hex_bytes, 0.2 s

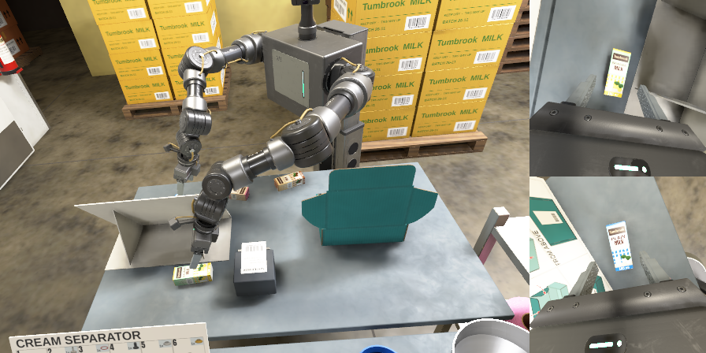R -368 785 945, -30 95 8, 27 0 96, 74. L -282 785 625, -42 91 -4, -10 0 100, 74. Base. Camera 1685, -6 63 77, 100 9 0

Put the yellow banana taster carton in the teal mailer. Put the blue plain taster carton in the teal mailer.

7B182C9617FB80180D5AF7A87FA9668008008005A0800800800
